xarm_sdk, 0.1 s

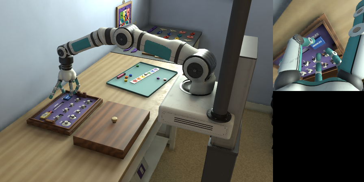R 787 -89 57, 1 1 -100, -100 0 -1, 44, tips 0 -30 146, 113 -36 129, 18 24 147, -18 24 146, -112 -36 129. Base. Camera -78 1132 866, 30 -83 -48, -93 -36 4
arm.set_servo_cartesian([787.2, -88.8, 57.4, -179.4, 0.7, -90.1])
arm.set_gripper_position(238)
arm.move_thumb(0.0, -30.2, 146.1)
arm.move_index(112.6, -36.3, 129.2)
arm.move_middle(18.1, 24.2, 146.7)
arm.move_ring(-17.9, 24.1, 146.1)
arm.move_little(-112.4, -36.3, 129.4)
base.move(0.0, 0.0, 0.0)

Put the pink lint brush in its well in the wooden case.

arm.set_servo_cartesian([781.1, -106.3, 86.0, -179.9, 0.4, -90.6])
arm.set_gripper_position(240)
arm.move_thumb(0.0, -30.0, 145.9)
arm.move_index(112.5, -36.3, 129.2)
arm.move_middle(17.8, 23.5, 146.8)
arm.move_ring(-18.1, 24.2, 146.0)
arm.move_little(-112.7, -36.6, 129.1)
base.move(0.0, -0.2, 0.0)
